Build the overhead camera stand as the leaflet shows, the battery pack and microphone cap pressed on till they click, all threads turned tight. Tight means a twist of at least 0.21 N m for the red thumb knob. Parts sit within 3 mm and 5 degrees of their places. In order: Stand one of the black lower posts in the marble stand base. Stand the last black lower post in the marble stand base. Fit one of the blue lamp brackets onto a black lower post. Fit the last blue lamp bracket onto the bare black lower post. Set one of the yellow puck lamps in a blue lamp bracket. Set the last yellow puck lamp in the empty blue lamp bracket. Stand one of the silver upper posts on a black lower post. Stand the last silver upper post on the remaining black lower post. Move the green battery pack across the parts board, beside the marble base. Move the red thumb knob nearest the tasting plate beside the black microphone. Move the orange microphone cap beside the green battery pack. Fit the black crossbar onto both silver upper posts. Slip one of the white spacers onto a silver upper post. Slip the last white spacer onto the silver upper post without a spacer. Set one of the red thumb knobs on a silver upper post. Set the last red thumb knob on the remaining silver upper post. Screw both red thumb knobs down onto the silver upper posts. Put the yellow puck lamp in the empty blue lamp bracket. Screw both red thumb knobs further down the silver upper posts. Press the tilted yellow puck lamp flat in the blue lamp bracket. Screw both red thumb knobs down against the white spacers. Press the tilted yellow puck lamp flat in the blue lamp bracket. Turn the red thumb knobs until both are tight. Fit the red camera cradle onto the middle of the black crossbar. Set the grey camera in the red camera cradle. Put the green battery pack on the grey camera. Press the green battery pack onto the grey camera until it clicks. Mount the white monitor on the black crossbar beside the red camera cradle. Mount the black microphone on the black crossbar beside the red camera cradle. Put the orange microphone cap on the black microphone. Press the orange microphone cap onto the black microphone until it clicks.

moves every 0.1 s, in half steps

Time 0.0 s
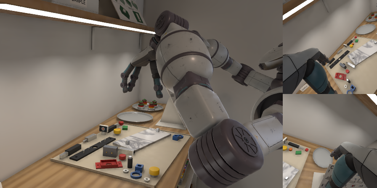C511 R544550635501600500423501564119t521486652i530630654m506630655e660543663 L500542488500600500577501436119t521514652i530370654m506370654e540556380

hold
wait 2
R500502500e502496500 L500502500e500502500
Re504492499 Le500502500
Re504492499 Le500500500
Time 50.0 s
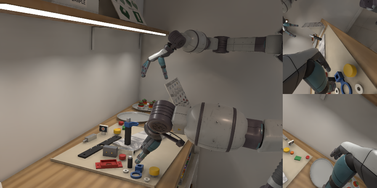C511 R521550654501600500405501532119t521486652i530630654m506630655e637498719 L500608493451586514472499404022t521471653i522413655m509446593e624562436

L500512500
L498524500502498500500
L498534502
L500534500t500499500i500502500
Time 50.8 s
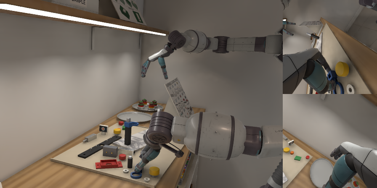C511 R521550653501600500405501532119t521486652i530630654m506630655e637499719 L500617493451586514473500404016t521468653i523418655m509445593e624566439

L500500500t500501500i500502500
Lt500498499i500503499m500500499
Lt501493499i501507498m500500496
L500498500t501490498i501509497
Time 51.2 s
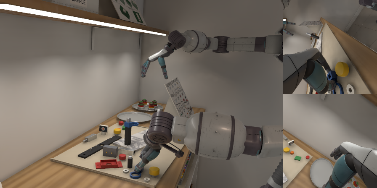C511 R521550654501600500405501532119t521486652i530630654m506630655e637499719 L500617493451586514473500404015t521468653i523420655m509445592e624566439

L500486500m500500496
L500474500t501489498i501510498m500500496
L500466500m500500496
L500466500i501508498m500500496
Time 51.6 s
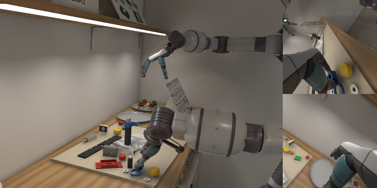C511 R521550653501600500405501532119t521486652i530630654m506630655e637499719 L500612493451586514473500404012t521466653i523422654m509445586e624564437

L500478500m500500496
hold
Lm500500496
hold
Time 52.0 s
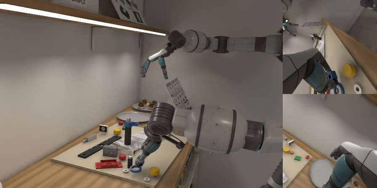C511 R521550654501600500405501532119t521486652i530630654m506630655e637499719 L500610493451586514473500404012t521466653i523422654m509445582e624563437

L500498502
L501486506m500499498
L503472515
L510462536500502502500
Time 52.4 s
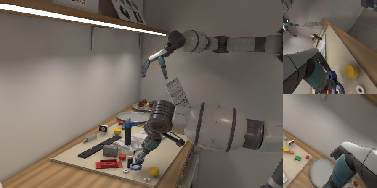C511 R521550653501600500405501532119t521486652i530630654m506630655e637499719 L500607495451586514473500404013t521466653i523422654m509444579e624562436

L515460564498506502500
L521464587498508500500
L522466600500508500500
L525472606500510500500
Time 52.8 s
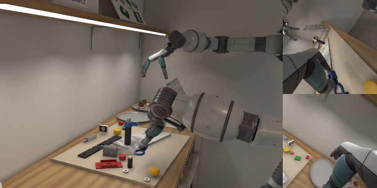C511 R521550654501600500405501532119t521486652i530630654m506630655e637498719 L505599511451586515468499405013t521466653i523422654m509444578e621563438

L525472606500510502500
L525472606500510502500
L525474606500510500500
L525474606500510500500
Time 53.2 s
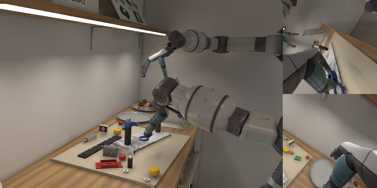C511 R521550653501600500405501532119t521486652i530630654m506630655e637498719 L510594534452586517462497408013t521466653i523422654m509444578e615566445

L525474606500510500500
L525474606500510502500
L525474606500510502500
L527474609500510500500
